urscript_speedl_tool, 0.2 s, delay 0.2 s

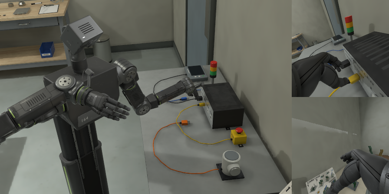R -109 600 878, 84 54 7, 32 -40 -86, 81, tips 13 -10 103, 18 89 104, 3 90 105, -11 90 102, -24 88 86. L 251 1117 1710, 40 91 4, 9 1 -100, 25, tips 13 -20 104, 20 -58 106, 5 -58 106, -8 -34 55, -18 -33 50. Base. Camera 1224, -3 54 84, 100 6 0

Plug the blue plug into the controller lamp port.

speedl(in_tool([0.000, 0.000, 0.000, 0.00, 0.00, 0.00]), a=5) # right
rq_move(0) # right
set_thumb([0.000, 0.000, 0.000]) # right
set_index([0.000, 0.000, 0.000]) # right
set_middle([0.000, 0.000, 0.000]) # right
set_ring([0.000, 0.000, 0.000]) # right
set_little([0.000, 0.000, 0.000]) # right
speedl(in_tool([-0.096, -0.148, -0.010, 0.06, 0.02, -0.14]), a=5) # left
rq_move(162) # left
set_thumb([0.000, 0.000, 0.000]) # left
set_index([0.000, 0.000, 0.000]) # left
set_middle([0.000, 0.000, 0.000]) # left
set_ring([0.000, 0.000, 0.000]) # left
set_little([0.000, 0.000, 0.000]) # left
set_base([0.000, 0.000, 0.00])
